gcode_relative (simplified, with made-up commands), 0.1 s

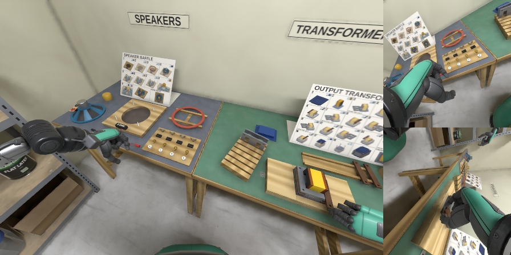R 235 -483 62, 62 -15 -77, 24 97 0, 14, tips 15 26 124, 15 68 126, 6 43 74, -10 40 66, -21 39 60. L 396 244 169, -4 -17 -98, -97 26 -1, 26, tips 15 -18 125, 15 -75 126, 6 -43 74, -10 -40 66, -22 -39 60. Base. Head 0 42. Camera 100 0 585, 72 0 -70, 0 -100 0

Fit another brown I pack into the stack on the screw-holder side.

T1 G91 G1 X2.1 Y-0.7 Z-0.1 A0.0 B0.0 C0.0 S14.0
T2 G91 G1 X0.0 Y0.0 Z0.0 A0.0 B0.0 C0.0 S25.8
